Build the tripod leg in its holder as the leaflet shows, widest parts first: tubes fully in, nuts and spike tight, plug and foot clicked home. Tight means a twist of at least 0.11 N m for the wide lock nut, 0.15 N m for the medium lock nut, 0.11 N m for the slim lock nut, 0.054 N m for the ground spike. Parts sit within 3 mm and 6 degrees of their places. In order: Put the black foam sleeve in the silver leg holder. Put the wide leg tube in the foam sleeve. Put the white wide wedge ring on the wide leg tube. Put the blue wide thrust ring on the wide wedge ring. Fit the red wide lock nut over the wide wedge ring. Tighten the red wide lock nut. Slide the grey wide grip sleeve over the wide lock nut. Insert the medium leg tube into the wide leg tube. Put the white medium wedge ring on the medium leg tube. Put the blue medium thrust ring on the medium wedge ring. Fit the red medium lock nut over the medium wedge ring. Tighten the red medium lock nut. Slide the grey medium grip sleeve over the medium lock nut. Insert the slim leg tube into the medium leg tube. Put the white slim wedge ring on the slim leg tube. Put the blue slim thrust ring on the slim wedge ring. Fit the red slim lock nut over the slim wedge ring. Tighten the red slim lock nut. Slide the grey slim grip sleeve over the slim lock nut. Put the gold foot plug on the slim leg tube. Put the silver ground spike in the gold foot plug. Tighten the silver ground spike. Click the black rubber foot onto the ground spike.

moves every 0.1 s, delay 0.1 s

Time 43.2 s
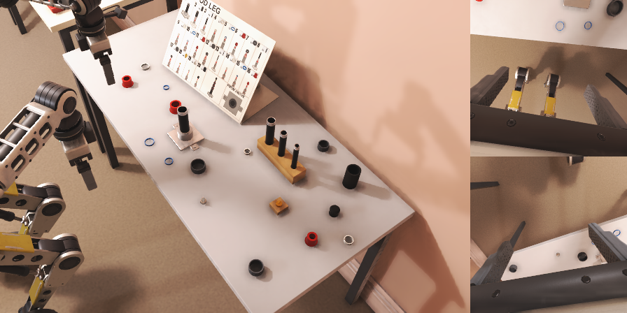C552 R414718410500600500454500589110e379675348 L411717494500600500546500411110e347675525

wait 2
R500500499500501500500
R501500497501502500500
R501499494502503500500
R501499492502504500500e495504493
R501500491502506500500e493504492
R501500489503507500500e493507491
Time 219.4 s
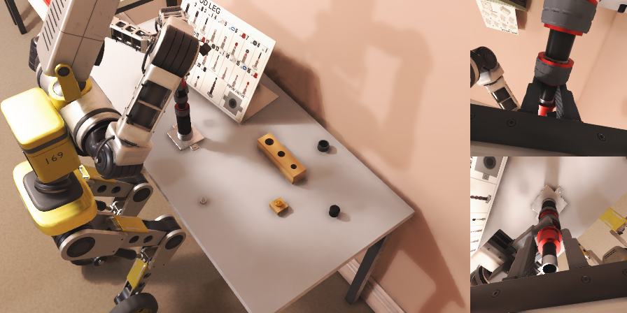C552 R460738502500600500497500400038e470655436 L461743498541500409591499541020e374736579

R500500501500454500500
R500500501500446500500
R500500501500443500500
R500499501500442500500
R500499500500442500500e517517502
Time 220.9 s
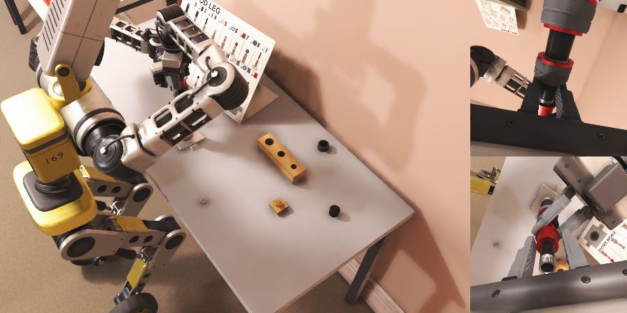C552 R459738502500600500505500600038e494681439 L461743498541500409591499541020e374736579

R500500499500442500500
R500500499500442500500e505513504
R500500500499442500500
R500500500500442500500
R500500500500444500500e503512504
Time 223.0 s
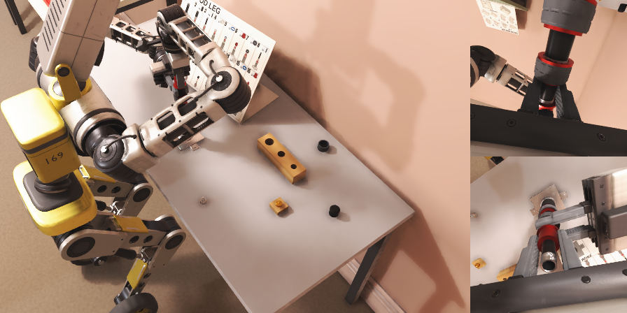C552 R460737502500600500477500597028e496685439 L461743499541500409591499541020e374736579

R500500500500558500500
R500500500499558500500
R500500500499558500500e490484498
R500500500500558500500
R500500500500558500500
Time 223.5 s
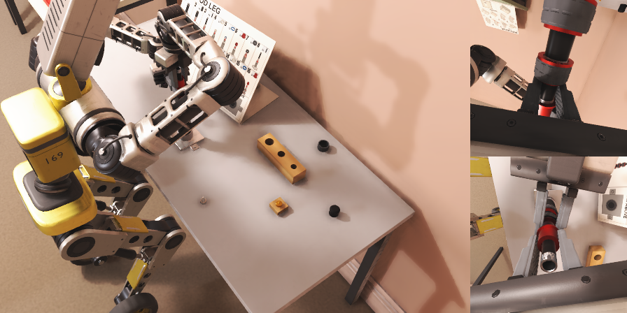C552 R460738502500600500575500566028e492677438 L461743499541500409591500541020e374736579

R500500500500558500500e486481498
R500500501499558500500
R500500501500558500500
R500500500500558500500e483482498
R500500500500558500500
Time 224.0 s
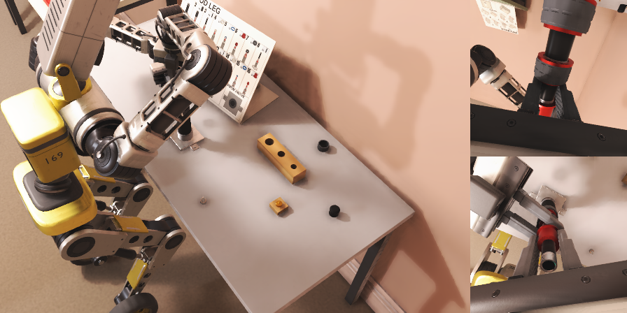C552 R460738502500600500593500464028e485667436 L461743499541500409591500541020e374736579

R500500500500558500500
R500500500500558500500
R500500500500556500500e477483501
R500500501500545500500 L500500500
R501500501500531500510
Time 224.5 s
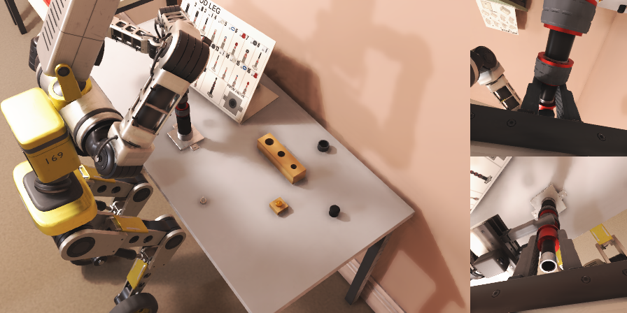C552 R460738502500600500514500401028e474658436 L461743498541500409591500541020e374736579

R501500500500516500500
hold
R499500500500501500500
R499500500500497500500
R500500500500483500500
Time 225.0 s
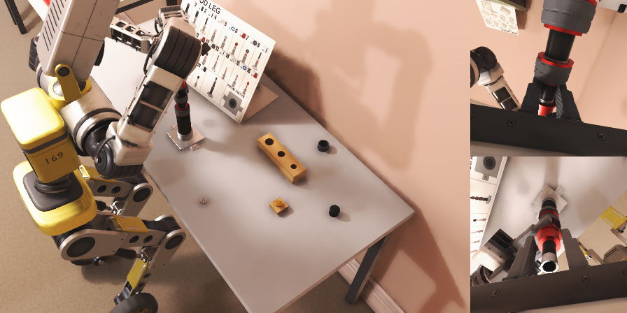C552 R460738502500600500493500400038e471655436 L461743498541500409591499541020e374736579

R500500500500467500500
R501500500500454500500
R500500500500446500500
R500500500500443500500e519516501
R500500500500442500500
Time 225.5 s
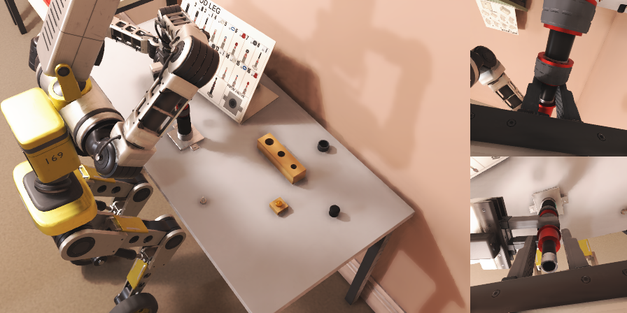C552 R459738502500600500564500423038e479661436 L461743498541500409591499541020e374736579

R500500500500442500500
R500501500500442500500
R500501500500442500500e513516502
R500500500500442500500
R500500500500442500500
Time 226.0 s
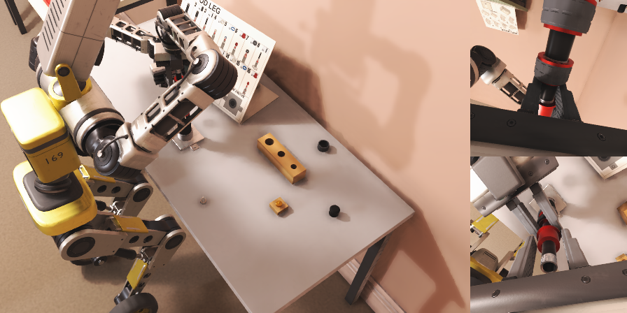C552 R460738502500600500598500521038e488671437 L461743499541500409591499541020e374736579

R501500500500442500500
R500500500500442500500e509515503
R500500500500442500500
R500501500500442500500
R500501500500442500500e507514504
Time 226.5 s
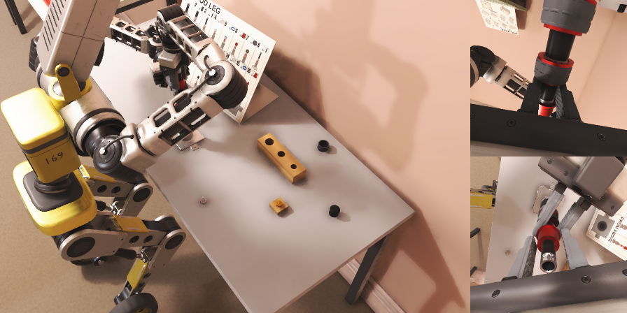C552 R460738502500600500526499596038e494680438 L461743499541500409591499541020e374736579

R500500500500443500500
R500500500500442500500
R500500500500442500500
R500500500500442500500e503512504
R500500500500442500500
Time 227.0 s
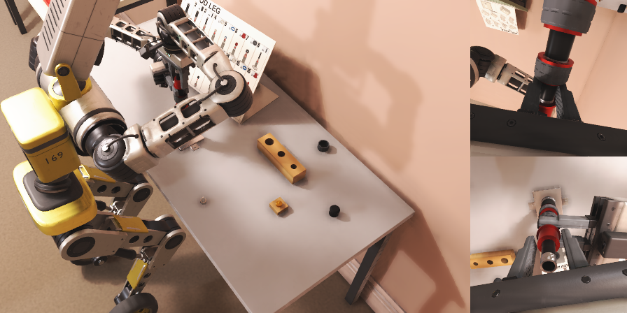C552 R460738502500600501427499568038e498689440 L461744499541500409591499541020e374736579

R500500500500444500500
R500500500500455499500
R500500500500469499463
R500500500500484500500
hold
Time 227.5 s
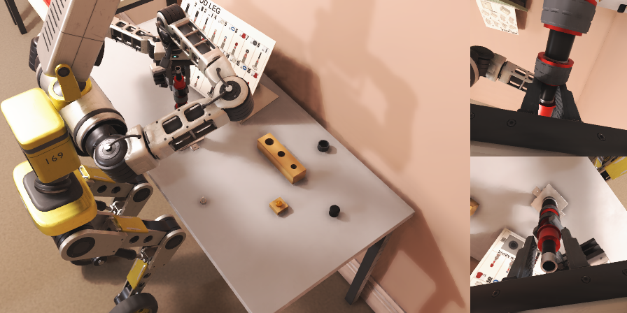C552 R460738502500600500400500494028e499694442 L461743499541500409591499541020e374736579

hold
R500500500500500500500
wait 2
R500500500500517500500e498493499
R500500500500534500500
R500501500500547500500
R500501500500554500500e496487497
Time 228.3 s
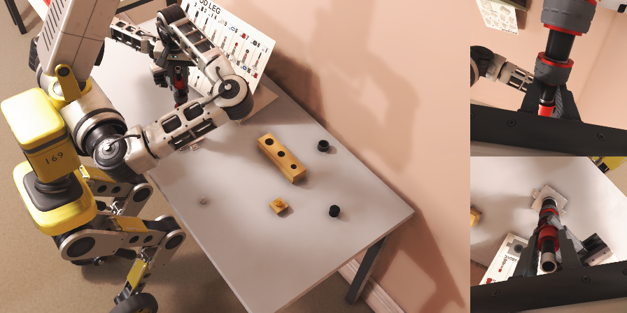C552 R460738502500600500401500517028e499693442 L461743499541500409591499541020e374736579

R500500500500557500500
R500501500500558500500
R500501500500558500500e495485496
R500501500500558500500
R500501500500558500500
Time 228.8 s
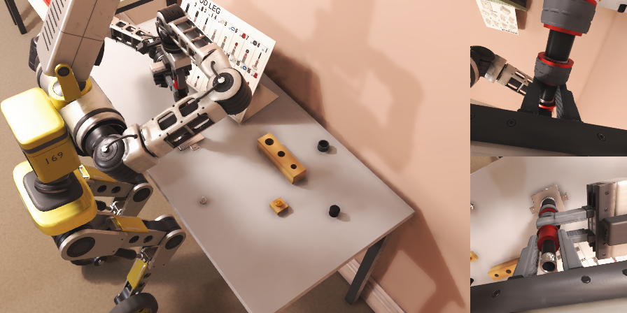C552 R460738502500600500466500594028e496685440 L461744499541500409591499541020e374736579

R500501500500558500500e492484496
R500501500500558500500
R500501500500558500500
R500501500500558500500e489483497
R500501500500558500500
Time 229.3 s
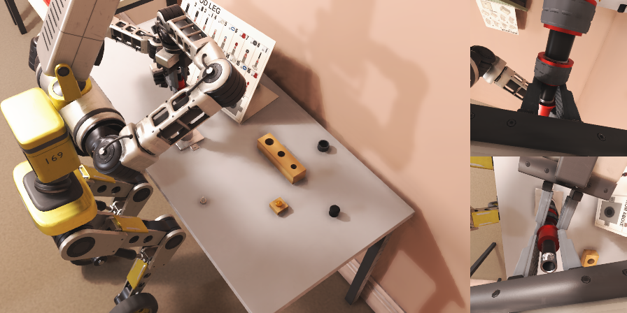C552 R460738502500600500568500574028e492677438 L461744499541500409591499541020e374736579

R500501500500558500500
R500501500500558500500
R500501500499558500500e484481499
R500501500499558500500
R500501500500558500500
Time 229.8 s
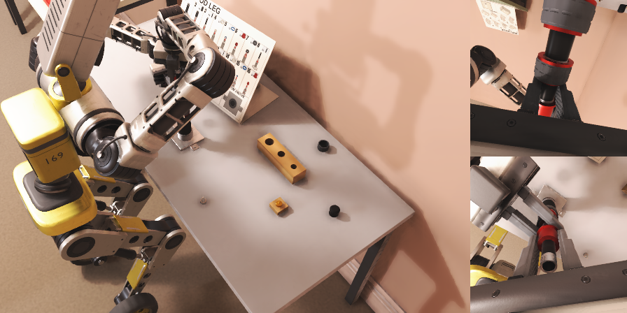C552 R460738502500600500599500485028e485668436 L461744499541500409591499541020e374736579

R500501500500558500500
R500501500499558500500e478481501
R500501501499556500500
R500501500499545499500
R501501500500531499510
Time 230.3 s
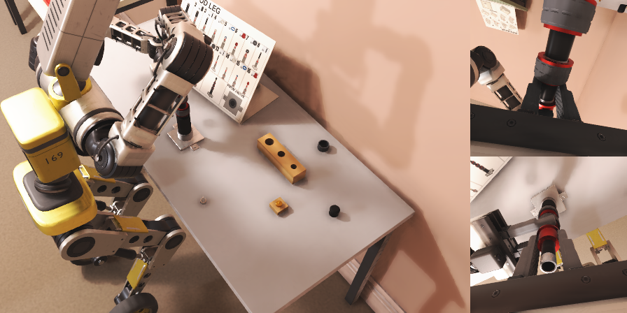C552 R460738502500600500522500403028e475658436 L461744499541500409591500541020e374736579

R501501500500516500500
R500500500
hold
R500500500500497500500
R500500500500484500500
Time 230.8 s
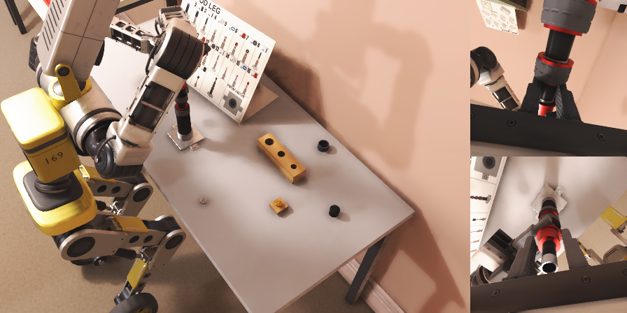C552 R460738502500600500493500400038e472656436 L461743498541500409591499541020e374736579

R500500500500467500500
R500500500500454500500
R500500500500446500500
R500500500500443500500e518516500
R500500500500442500500
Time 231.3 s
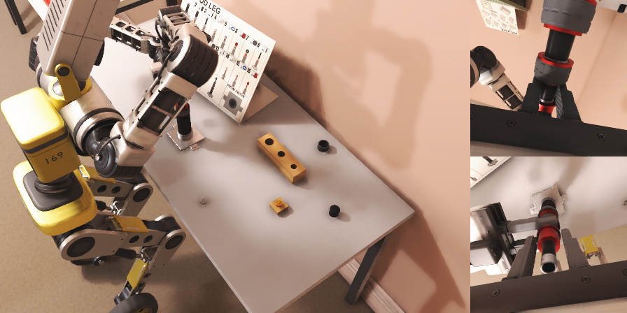C552 R460738502500600500555500416038e480662436 L461743498541500409591499541020e374736579

R500500500500442500500
R500500500500442500500
R500500500500442500500e514516502
R500500500500442500500
R500501500500442500500
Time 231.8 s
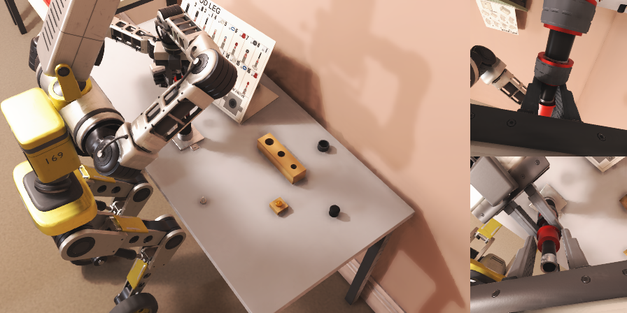C552 R460738502500600500599500510038e488671437 L461743499541500409591499541020e374736579

R500501500500442500500e510516502
R500500500500442500500
R500500500500442500500
R500500500500442501500e508515503
R500500500500442500500
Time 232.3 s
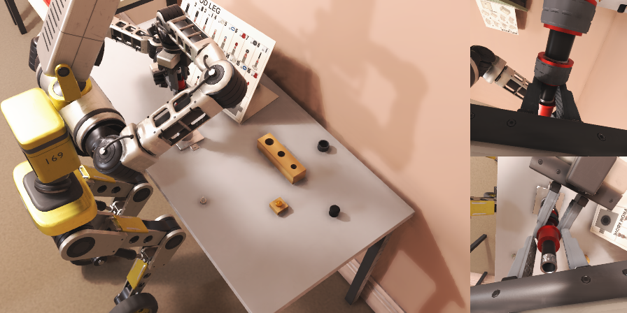C552 R460738502500600500537500593038e494681439 L461743499541500409591499541020e374736579

R500500500500443500500
R500501500500442500500
R501501500500442500500e505513503
R500500500500442500500
R500500500500442500500
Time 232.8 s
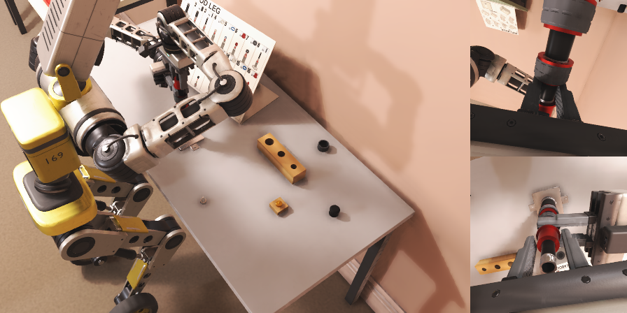C552 R460738502500600500435500576038e497689441 L461743499541500409591499541020e374736579

R500500500500444500500
R500500500500455500500e501507503
R500500500500469499463
R500500500500484499500
hold
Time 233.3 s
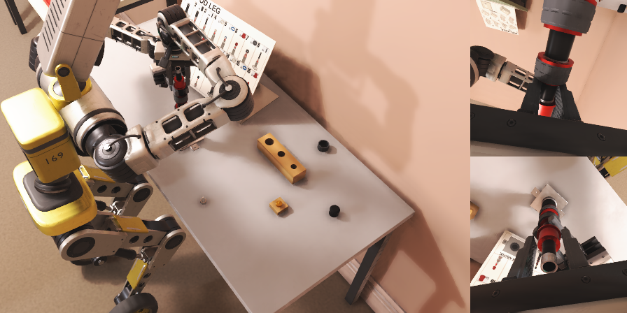C552 R460738502500600500400500497032e499694442 L461744499541500409591499541020e374736579

hold
R500500500500500500500
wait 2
R500500500500517500500
R500500500500534500500
R500500500500547500500
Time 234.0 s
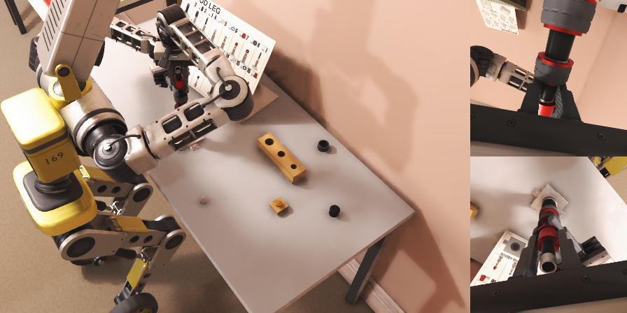C552 R460738502500600500400500509028e499694442 L461743499541500409591499541020e374736579

R500501500500554500500e497487496
R500501500500557500500
R500500500500558500500
R500500500500558500500e495486496
R500501500500558500500
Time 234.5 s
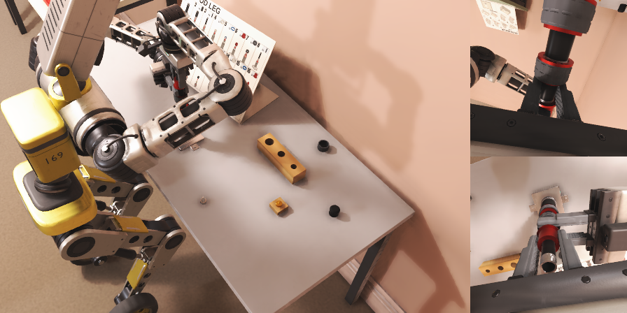C552 R460738502500600500456500590028e497688441 L461744499541500409591499541020e374736579

R500501500500558500500e493484496
R500501500500558500500
R500501500500558500500
R500501500500558500500e491483497
R500501500500558500500
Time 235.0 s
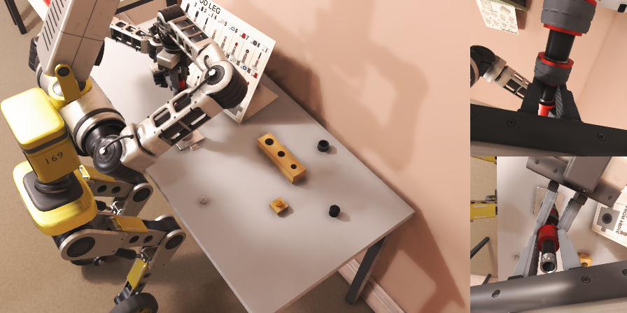C552 R460738502500600500559500580028e494680438 L461744499541500409591499541020e374736579

R500501500500558500500
R500501500500558500500e487483498
R500501500499558500500
R500501501499558500500
R500501500499558500500
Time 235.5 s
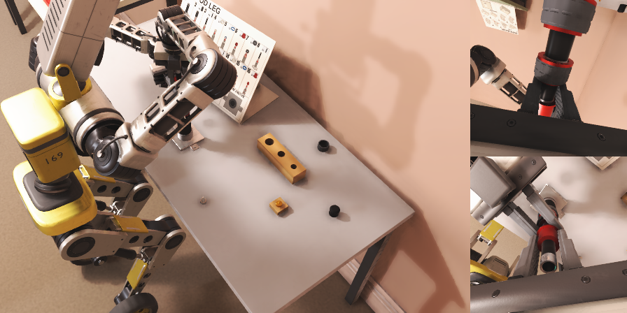C552 R460738502500600500600500495028e488670436 L461744499541500409591500541020e374736579

R500501500500558499500e481481499
R500501500500558499500
R500501500500558500500
R501501500499556500500e478482501
R501501500499545500500
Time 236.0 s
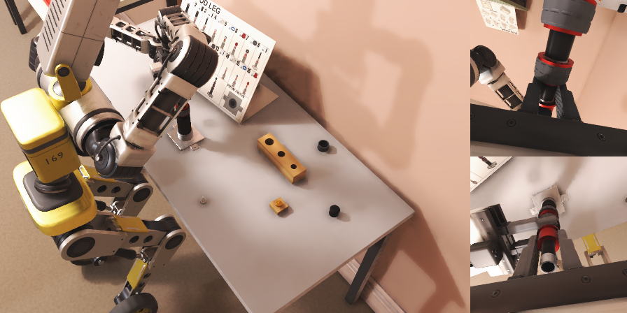C552 R460738502500600500532500405028e478661436 L461744499541500409591500541020e374736579

R501501500500532500510
R501501500500517499500
hold
hold
R500499500500497500500
